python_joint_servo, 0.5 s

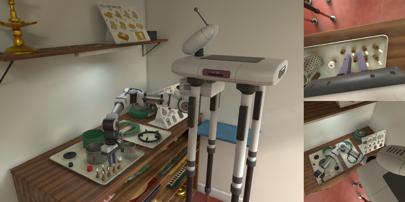R joints -25 98 -97 96 -83 82 -67, 402 508 922, 0 0 -100, -12 99 0, 20. Torso joints 665. Base. Camera -401 1225 1613, 57 -76 -31, -80 -59 -2
arm.servo_j([-0.431, 1.703, -1.692, 1.678, -1.450, 1.436, -1.170])
arm.gripper.move(0.020)
torso.move(0.665)
base.move(0.000, 0.000, 0.000)

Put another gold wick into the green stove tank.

arm.servo_j([-0.428, 1.702, -1.693, 1.690, -1.453, 1.432, -1.161])
